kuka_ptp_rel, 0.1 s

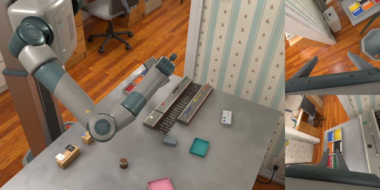R joints 51 26 -48 103 -83 89 14, 504 10 78, -33 65 -69, 65 -37 -66, 26. L joints 89 104 -63 141 -84 89 -4, 361 486 236, 38 2 -92, -62 -74 -27, 128. Torso joints 662. Base. Camera 670 -1129 900, -13 77 -63, 99 17 0

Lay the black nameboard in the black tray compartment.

R: PTP_REL {A1 1.88, A2 -0.57, A3 -0.72, A4 -0.99, A5 -1.71, A6 0.75, A7 -1.93}
